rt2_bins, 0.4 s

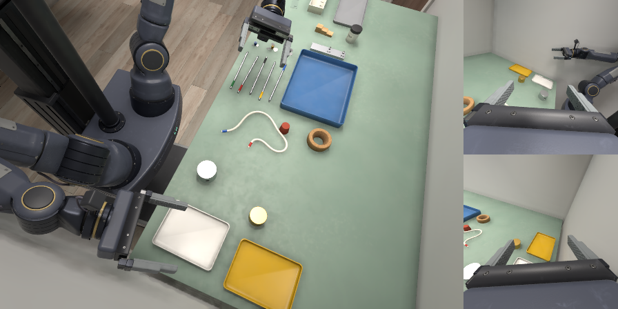R 384 -311 255, 93 15 -34, 24 -94 24, 110. L 425 185 261, 9 -98 -16, -96 -13 27, 110. Camera 486 -356 764, -9 42 -90, 95 30 4

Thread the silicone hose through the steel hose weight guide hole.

0 128 128 128 128 128 128 0 118 106 70 191 108 83 158
